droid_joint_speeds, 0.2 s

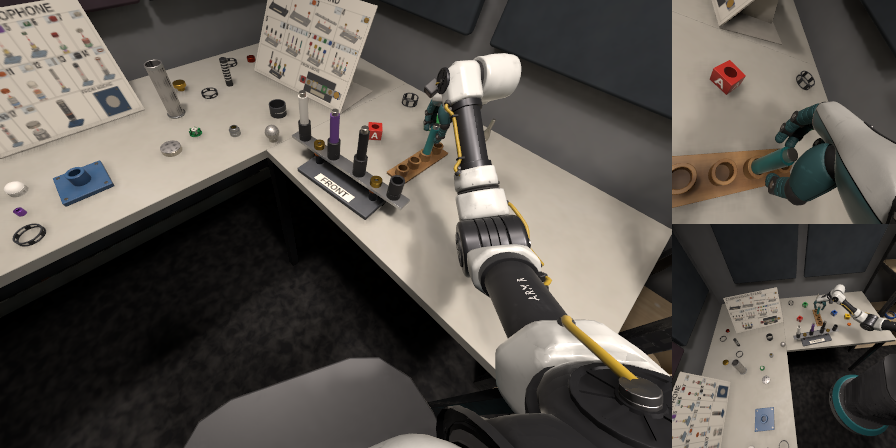R joints 51 30 74 23 -83 2, 628 -477 95, 0 -1 -100, 98 -20 0, 38, tips 15 20 124, 24 73 125, 6 73 125, -10 40 66, -22 39 60. Torso joints 255. Base. Head -18 48. Camera 121 -29 542, 55 -20 -81, -31 -95 3

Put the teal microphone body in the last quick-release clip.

[0.00, 0.00, -0.02, 0.00, 0.01, -0.01, 0.66, -0.001, 0.023, -0.002, 0.000, -0.024, 0.000, 0.000, -0.025, 0.000, 0.000, 0.000, 0.000, 0.000, 0.000, 0.000, 0.000, 0.000, 0.000, 0.00, 0.00, 0.00]
